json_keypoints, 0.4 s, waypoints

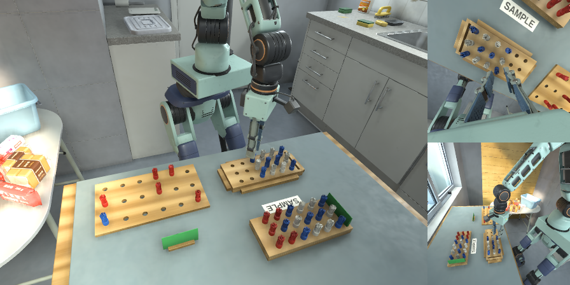R 431 -122 93, 1 -1 -100, 50 -87 1, 30. Base. Camera 828 -549 563, -63 46 -63, 56 83 4
{"arm": {"points": [430.4, -121.9, 213.0, 418.7, -100.8, 92.8, 443.7, -144.2, 93.2]}, "base": [0.0, 0.0, 0.000]}

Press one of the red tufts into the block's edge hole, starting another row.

{"arm": {"points": [452.2, -272.1, 224.4, 440.1, -250.9, 104.2, 465.1, -294.3, 104.5]}}
